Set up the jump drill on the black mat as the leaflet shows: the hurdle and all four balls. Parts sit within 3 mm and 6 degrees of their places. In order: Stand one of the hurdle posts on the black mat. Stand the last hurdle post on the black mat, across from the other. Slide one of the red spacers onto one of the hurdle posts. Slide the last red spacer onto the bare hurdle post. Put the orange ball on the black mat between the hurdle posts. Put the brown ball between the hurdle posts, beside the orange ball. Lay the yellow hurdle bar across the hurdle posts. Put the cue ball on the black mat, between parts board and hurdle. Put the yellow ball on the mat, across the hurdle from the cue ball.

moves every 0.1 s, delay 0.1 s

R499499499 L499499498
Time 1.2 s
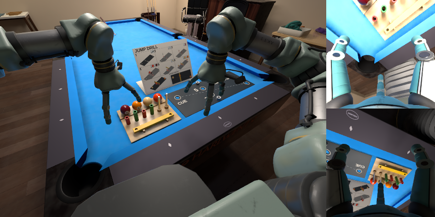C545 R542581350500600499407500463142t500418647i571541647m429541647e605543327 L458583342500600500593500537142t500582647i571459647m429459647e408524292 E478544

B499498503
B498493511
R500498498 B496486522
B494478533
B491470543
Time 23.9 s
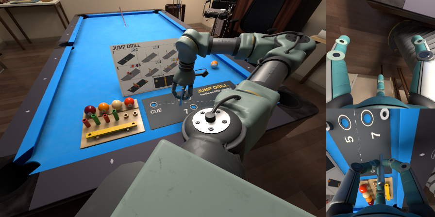C547 R529602368500600500468500405007t500490646i511506646m490506646e593538339 L390582227500600500550500587142t500582647i571459647m429459647e387525157 E440547

R563504503500491500500
R553506502500492500500
R537511501500494500500
R523514501
R511514500
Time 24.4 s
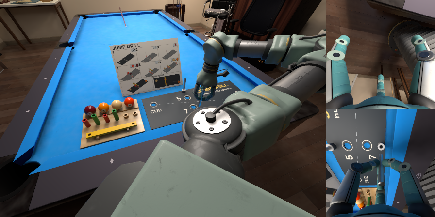C547 R550606369500600500478500402007t500490646i511506646m490506646e603535324 L390582227500600500550500587142t500582647i571459647m429459647e387525157 E440547

R505511500
R502507499
R501505499
hold
R500501499
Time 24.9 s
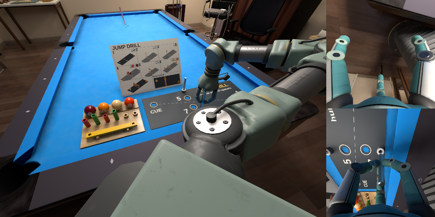C547 R551610369500600500478500402007t500490646i511506646m490506646e603536324 L390582227500600500550500587142t500582647i571459647m429459647e387525157 E440547

R500500499
hold
hold
hold
R500507499500499500500e499508504
R500516499499499500500
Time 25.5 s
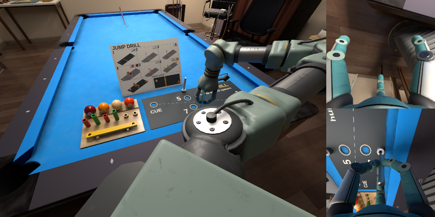C547 R551611369500600500479500402007t500490646i511506646m490506646e603537324 L390582227500600500550500587142t500582647i571459647m429459647e387525157 E440547

R500521500
R500521500
R500519499
R500518498
R500512498
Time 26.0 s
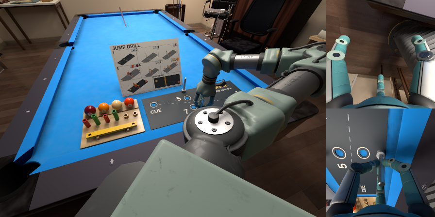C547 R551620369500600499479499402007t500490646i511506646m490506646e602541326 L390582227500600500550500587142t500582647i571459647m429459647e387526157 E440547

hold
hold
R501499499
hold
hold
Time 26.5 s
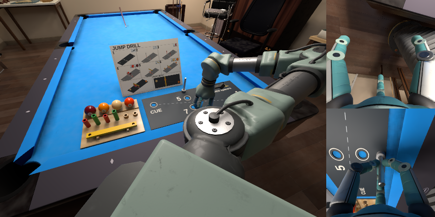C547 R551622369500600499479499402007t500490646i511506646m490505646e602542327 L390582227500600500550500587142t500582647i571459647m429459647e387525157 E440547

Rt500504498i495498497m505497497
R500499499t500499500i499500500m501500500
Rt500498500i501501500m499501500
Rt500497500i502501500m498501500
Rt500497500i503502500m497502500
Rt500492500i507504500m493504500
Rt500489500i509505500m491506500
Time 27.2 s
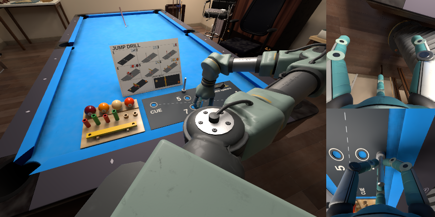C547 R551622369500600499479499402016t500485646i514508646m486508646e602542327 L390582227500600500550500587142t500582647i571459647m429459647e387526157 E440547

hold
hold
hold
R501494499
R501485499
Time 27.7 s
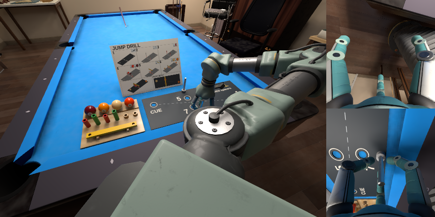C547 R551622369500600499479499402033t500476646i522512646m479513646e602542327 L390582227500600500550500587142t500582647i571459647m429459647e387525157 E440547

R501469499
R500453499e501484493
R496441498e499479494
R490434497500501500500e497477497
R477439495500503500500e491480508
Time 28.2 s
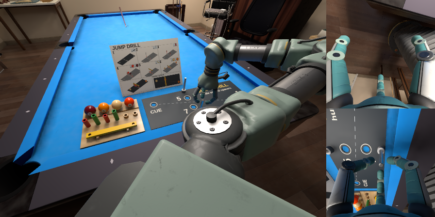C547 R550603369500600499479499402033t500475646i522512646m479513646e603534324 L390582227500600500550500587142t500582647i571459647m429459647e387525157 E440547

R461450492500504500500e483488523
R445468490500506500500e475499538
R436485489500507500500e467509549
R431498489500507500500e461517555
R430505489500507500500e453523558
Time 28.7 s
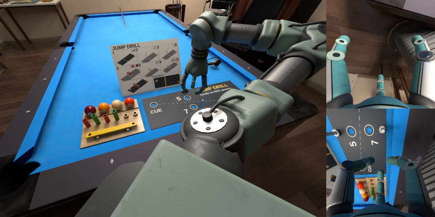C547 R528591366501600500471500404033t500475646i522512646m479513646e593534339 L390582227500600500550500587142t500582647i571459647m429459647e387525157 E440547

R430507489500507501500e447528557
R430507488500507501500
R430507488500507501500
R430507488500508500500
R430507488500508500500
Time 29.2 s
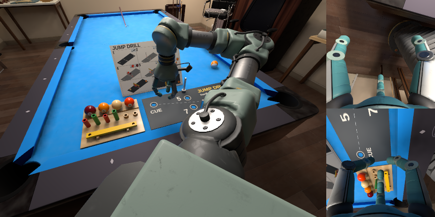C547 R498594362501600499461500408033t500475646i522512646m479513646e567548361 L390582227500600500550500587142t500582647i571459647m429459647e388525157 E440547

R430507488500508501500
R430506488500507501500
R430507488501507501500e421519516
R430506488501507500500e425506511
R430506488501507500500e428498506
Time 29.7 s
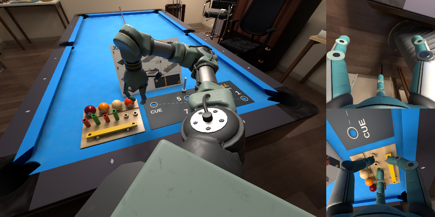C547 R469598357500600499451500413033t500475646i522512646m479513646e534560371 L390582227500600500550500587142t500582647i571459647m429459647e388525156 E440547

R430506488501507500500e430499501
R431507488500507501500e431499496
R431507489500507501500e433497492
R431507489500507501500
R430507489501507501500
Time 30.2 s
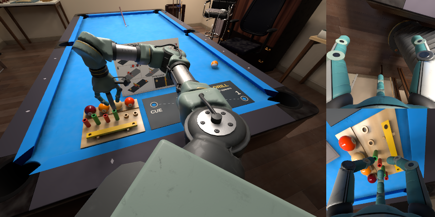C547 R439601353501600499443500418034t500475646i522512646m479513646e505559370 L390582226500600500550500587142t500582647i571459647m429459647e388525156 E440547

R430507488501507501500
R432508489501507501500e436499475
R436509489500507500500e440498472
R448512492500506501500e452500475
R465517494500504501500e466509480
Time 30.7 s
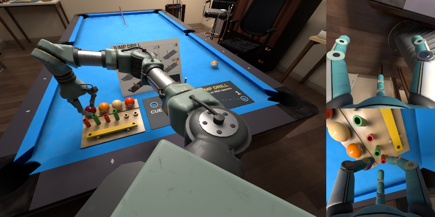C547 R411605349501600499435500424034t500475646i522512646m479513646e479558360 L391582226500600500550500587142t500582647i571459647m429459647e389525156 E440547

R482518497e482512488
R493516499
R498512499
R500507500
R501504499
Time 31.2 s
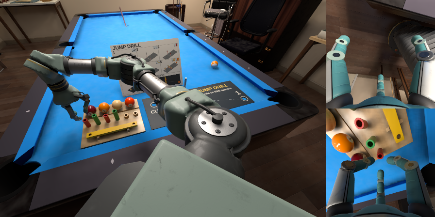C547 R406612348500600500433500426034t500475646i522512646m479513646e475562357 L391582226500600500550500587142t500582647i571459647m429459647e388525156 E440547

hold
hold
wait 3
R502499501
hold
hold
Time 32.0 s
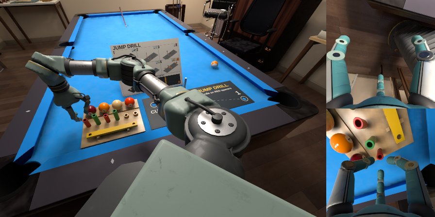C547 R406613348500600500433500426034t500475646i522512646m479513646e476563357 L391582226500600500550500587142t500582647i571459647m429459647e388525156 E440547

hold
R502505500
R502513501501501500500
R502524501
R501531500
R501530499
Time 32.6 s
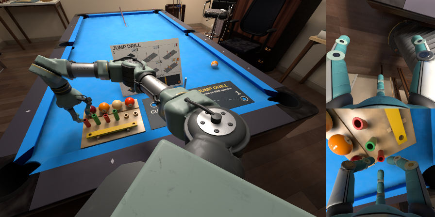C547 R406618349500600501433500426034t500475646i522512646m479513646e476567357 L391582226500600500550500587142t500582647i571459647m429459647e388525156 E440547

R501524499
R501513500
hold
hold
hold
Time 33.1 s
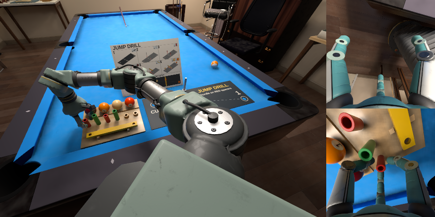C547 R406626349500600501433500426034t500475646i522512646m479513646e476571356 L391582226500600500550500587142t500582647i571459647m429459647e388525156 E440547

Rt500503500i497498500m503498500
Rt500504500m504498500
Ri497498500m504498500
Rt500504500i496498500m504497500
Rt500504500m504497500
Rt500504500i496498500m504497500
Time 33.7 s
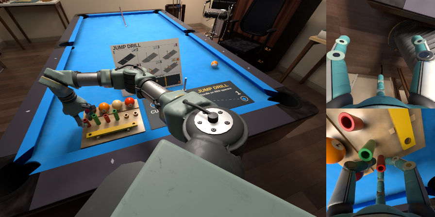C547 R406626349500600501433501426022t500481646i517510646m484509646e476571356 L391582226500600500550500587142t500582647i571459647m429459647e388525156 E440547

Rt500504500i496498500m504498500
Rt500504500m504498500
Rt500501500i498499499m503498499
Rt500504498i494496497m507496496
Rt500507496i489494494m511493493
Rt500508496
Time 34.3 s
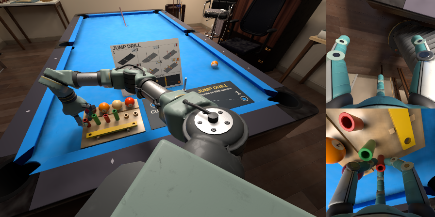C547 R406626349500600501433501426017t500484646i515508646m487508646e476571356 L391582226500600500550500587142t500582647i571459647m429459647e388525156 E440547

R501497500m510494495
R501489499i490495495
R501479500
R502465500
R504455501
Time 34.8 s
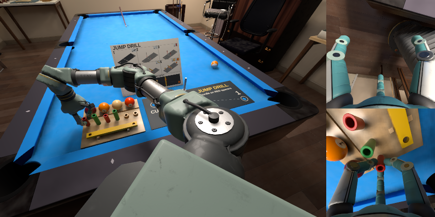C547 R406621349500600501433501426016t500484646i515508646m487508646e476568357 L391582226500600500550500587142t500582647i571459647m429459647e388525156 E440547

R509449503500499500500
R515450507500498500500
R527454513500497500500
R538459519499496500500
R550469525499495499500
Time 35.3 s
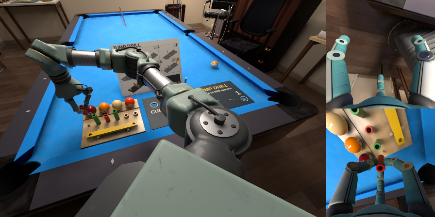C547 R414601353500600501435500424016t500484646i515508646m487508646e483555362 L391582226500600500550500587142t500582647i571459647m429459647e389525156 E440547

R557478530500493499500
R562487532500493499500
R564490533500492500500
R564492533500493500500
R564491533500493500500
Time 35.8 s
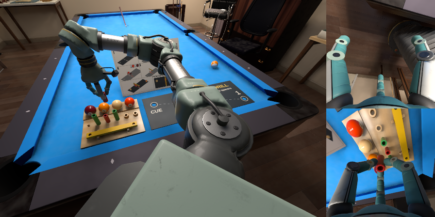C547 R439595366500600500443500418016t500484646i515508646m487508646e508551371 L391582226500600500550500587142t500582647i571459647m429459647e388525156 E440547

R564491533500493499500
R564491533500493499500
R564492533500492499500
R563492533500492500500
R563492533500493500500
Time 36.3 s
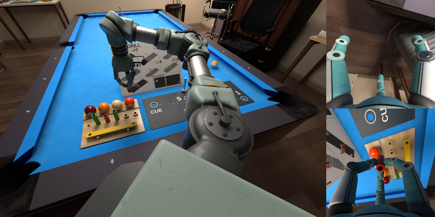C547 R465592380500600500452500412016t500484646i515508646m487508646e534548372 L390582226500600500550500587142t500582647i571459647m429459647e388525156 E440547

R563491532500493500500
R564491532500493499500
R564491532500492499500
R564492533500493499500
R563491533501493500500
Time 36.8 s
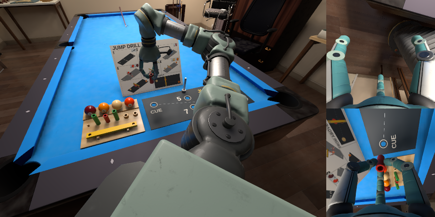C547 R492589394500600500462500408016t500484646i515508646m487508646e554548367 L390582227500600500550500587142t500582647i571459647m429459647e388525156 E440547

R563491533501493500500
R563491532501492500500
R563491532500492499500
R563491532500492499500
R561493531500493499500
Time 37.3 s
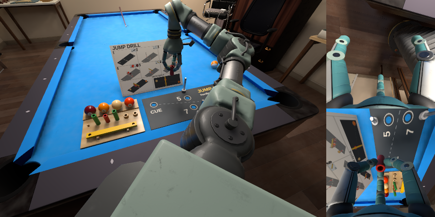C547 R518586409500600500472500404016t500484646i515508646m487508646e566550362 L390582227500600500550500587142t500582647i571459647m429459647e388525156 E440547

R556497528500493500500
R543505521501495500500
R528512513501496500500
R514514506
R506512501
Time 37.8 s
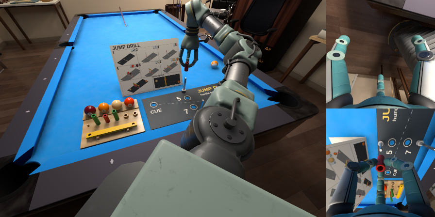C547 R535588417500600500479500402016t500484646i515508646m487508646e570551360 L390582227500600500550500587142t500582647i571459647m429459647e387525156 E440547

R502508499
hold
R500501499i491495495m509493494
hold
hold
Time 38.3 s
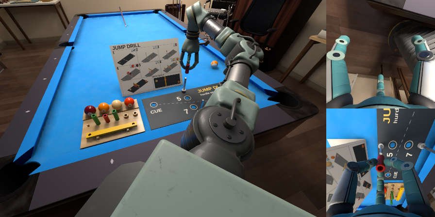C547 R536591418500600500479500402016t500484646i515508646m486507646e571551359 L390582226500600500550500587142t500582647i571459647m429459647e388525156 E440547

hold
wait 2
R500498498
R499498497
Rt500508496i492495496m510495495
hold
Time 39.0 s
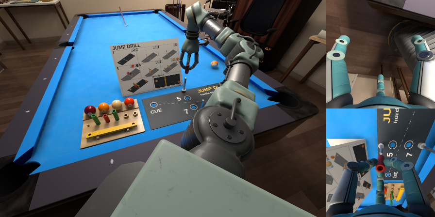C547 R535591417500600500479500402016t500484646i515508646m486507646e571551359 L390582227500600500550500587142t500582647i571459647m429459647e388525156 E440547

hold
R501505498502500499500
R501512497504500498500
R501520497
R500523497503500500500
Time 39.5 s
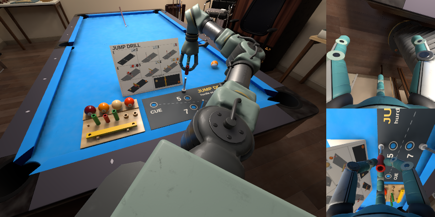C547 R536595417502600503479504402016t500484646i515508646m487508646e573552358 L390582227500600500550500587142t500582647i571459647m429459647e388525156 E440547

R500524498
R500524499
R500528499500500500500e501507499 Le499501501
R500534499
R500538499
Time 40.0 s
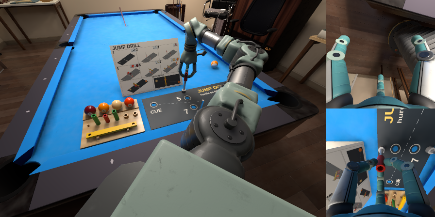C547 R535607417501600504479504402016t500484646i515508646m487508646e575554357 L390582227500600500550500587142t500582647i571459647m429459647e387526156 E440547

R501539498
R501535498
R501528498m509494495
R500516499
R500507499
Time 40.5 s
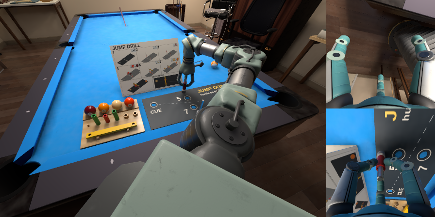C547 R536622417502600504479504402016t500484646i515508646m486508646e575556357 L390582227500600500550500587142t500582647i571459647m429459647e387526156 E440547

hold
hold
hold
Rt500504498i495498498m504497498
Rt500501500i499500500m501500500
Rt500499500i501501500m499501500
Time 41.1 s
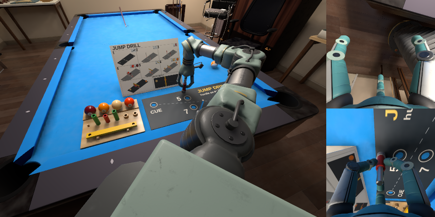C547 R536622417501600504479504402017t500484646i515508646m486508646e575556357 L390582227500600500550500587142t500582647i571459647m429459647e387526156 E440547

Rt500497500i503501500m498501500
Rt500496500i503502500m497502500
Rt500494500i505503500m494504500
Rt500495500
Rt500496500
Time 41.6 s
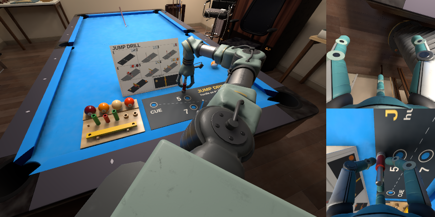C547 R536622417501600504479504402029t500477646i520511646m481511646e575556357 L390582227500600500550500587142t500582647i571459647m429459647e387526156 E440547

hold
hold
R500493499m499500500
R500484499
R500469499
R500453498
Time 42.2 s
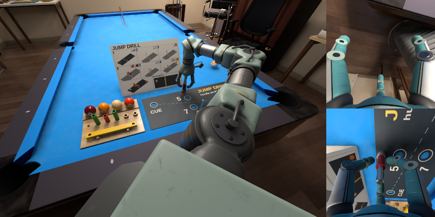C547 R535620417501600504479504402033t500475646i521512646m478512646e575555357 L390582227500600500550500587142t500582647i571459647m429459647e387526156 E440547

R496441496
R489435492500502500500
R476442484500504500500
R462455476499506500500
R450473469499507500500
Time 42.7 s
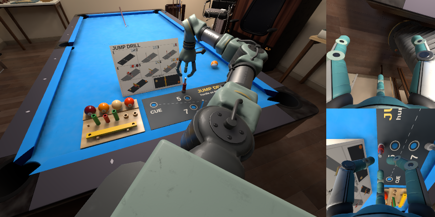C547 R531597414501600505476505403033t500475646i521512646m478512646e573552358 L390582227500600500550500587142t500582647i571459647m429459647e387526156 E440547

R443489466499508500500
R440500464499508500500
R440506463499508501500
R439507463499508501500
R440507463499509501500
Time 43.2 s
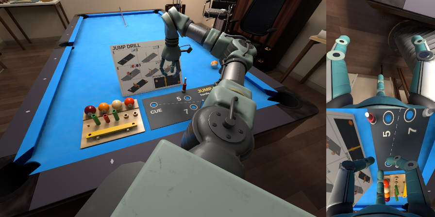C547 R507594400502600503466504406033t500475646i521512646m478512646e563550363 L390582227500600500550500587142t500582647i571459647m429459647e388526156 E440547

R440507463499509501500e461494515 Le500500501
R440507464499509501500
R439507464499509501500
R439507464499509501500
R439508463499509501500
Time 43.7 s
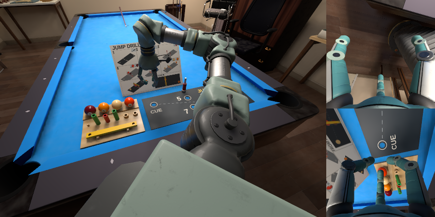C547 R481597386502600502454502411033t500475646i521512646m478512646e546548370 L390582227500600500550500587142t500582647i571459647m429459647e388525156 E440547

R440507463500509501500
R440507463500509501500
R440507463499508501500
R440508463499508501500
R440508464499509501500
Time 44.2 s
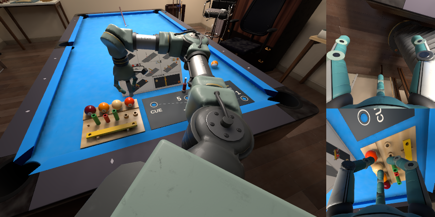C547 R455601371501600501443502418033t500475646i521512646m478512646e522549372 L390582227500600500550500587142t500582647i571459647m429459647e388525156 E440547

R442509465499509501500
R445510467499508501500
R455513473500506501500
R469518481500504501500
R484518489
